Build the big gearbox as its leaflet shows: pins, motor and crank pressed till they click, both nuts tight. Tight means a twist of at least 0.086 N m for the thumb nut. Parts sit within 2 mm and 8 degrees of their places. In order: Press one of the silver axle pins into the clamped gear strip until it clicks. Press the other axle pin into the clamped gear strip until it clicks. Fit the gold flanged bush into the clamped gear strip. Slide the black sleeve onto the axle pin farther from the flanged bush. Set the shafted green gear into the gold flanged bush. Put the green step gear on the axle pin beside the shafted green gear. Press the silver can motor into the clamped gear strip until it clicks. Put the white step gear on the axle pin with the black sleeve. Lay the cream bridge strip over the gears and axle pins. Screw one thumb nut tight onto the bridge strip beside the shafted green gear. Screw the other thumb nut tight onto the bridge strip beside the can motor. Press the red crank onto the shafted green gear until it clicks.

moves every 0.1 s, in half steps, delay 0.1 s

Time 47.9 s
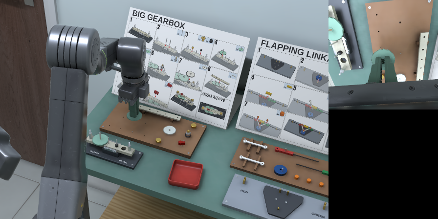C541 R479780566500600500540500592006e451668491

R439492430
R442500436
R456508451
R473512470
R489508485
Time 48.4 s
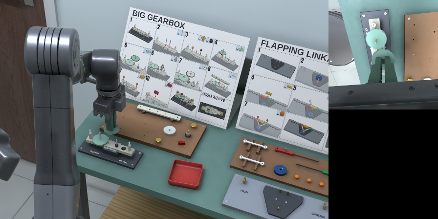C541 R465779551500600500540500592006e446662481

hold
hold
hold
hold
R499504499
R499508499
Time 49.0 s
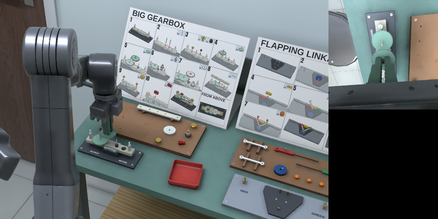C541 R464781549500600500540500592006e446662480

R500510500
R501508499
hold
hold
hold
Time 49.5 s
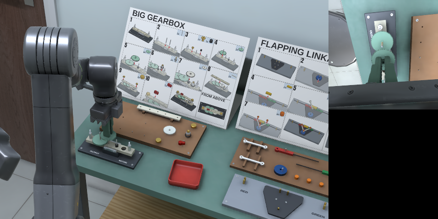C541 R464783549500600500540500592006e446663482

R499506499
R499514499
R501518499
R501518499501498501500
R500516497
R500512497
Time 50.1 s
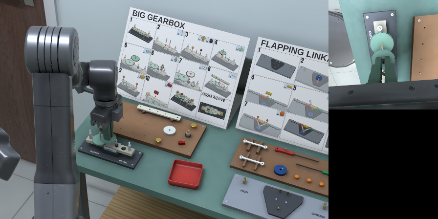C541 R464787549500600500539500592006e446664485

hold
hold
R499496499
R499488499
hold
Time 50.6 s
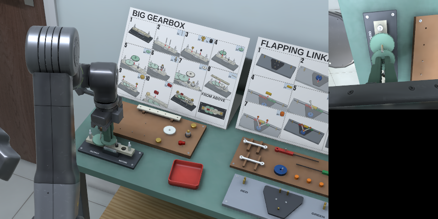C541 R464787549500600500539500592006e446664484

R501494499500496500500
R501498499500470500500
R501498499500446500500
R500498497500460500500
hold
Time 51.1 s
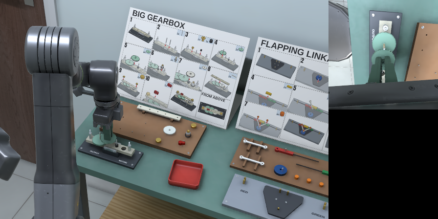C541 R464786549500600500515500599006e446664484

R500502497
R501506499
R501510499
R500510497
R500506497501500499500
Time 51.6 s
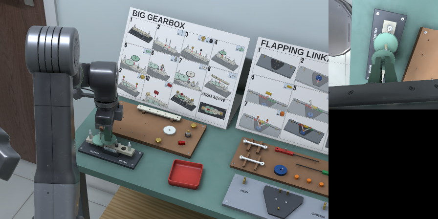C541 R464788549500600500513500599006e446664485

hold
hold
R500500500
R499504499
R497504500
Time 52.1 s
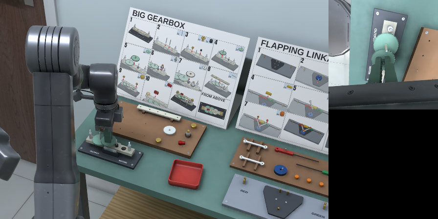C541 R464789549500600500513500599006e446664485

hold
hold
R499500499500500500512
hold
hold
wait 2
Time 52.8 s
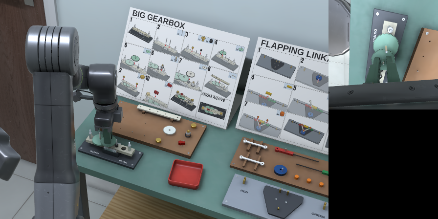C541 R463789549501600500513500599018e445665486

hold
R501480499
R506460500
R528448505501504501500
R556448511500508500500
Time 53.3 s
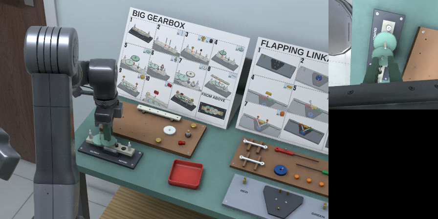C541 R466782550500600500514500599018e447663482

R579462518500510500500
R590478520500512500511
R597490522500512500500
R597496522500512500500
R597502522500514500500
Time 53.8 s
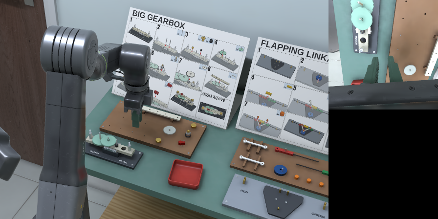C541 R491776556499600500524500597028e457666486

R594506522501514499500
R594510522501512499500
R593516520500512500500
R589528519499512499500
R579538518500510497500
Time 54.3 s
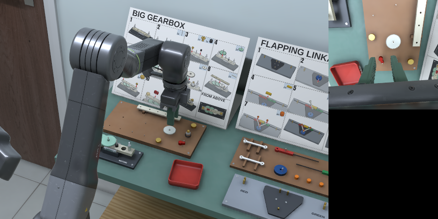C541 R517781562499600500536501593029e471675497

R551540512501506499500
R523536505501504499500
R506520500
hold
hold
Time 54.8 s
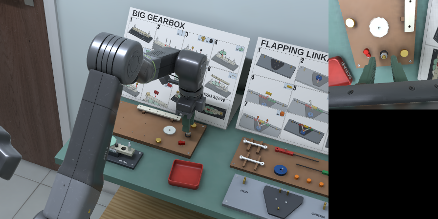C541 R524788564500600500540500592029e476680502

hold
R499500499
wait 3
R500518500
R503536500
R503534500
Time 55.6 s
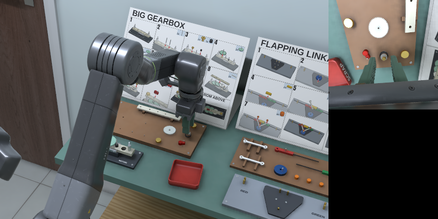C541 R524793564500600500539500592029e477682503

R500520500
R499510499
hold
hold
R499498499500500500472
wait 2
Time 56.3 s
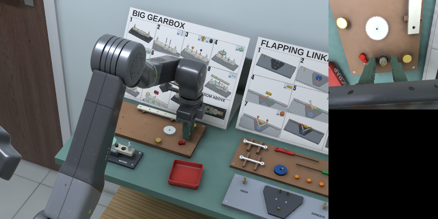C541 R525796564500600500539500592029e477683505

hold
hold
hold
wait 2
R499478499
R494454497
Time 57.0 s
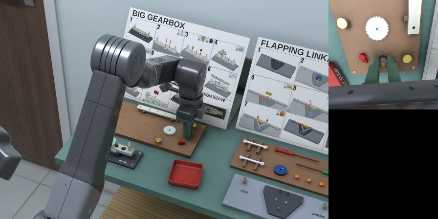C541 R525794564500600500539500592014e477683504

R471438493
R443438488
R419450482
R404468477
R400482473
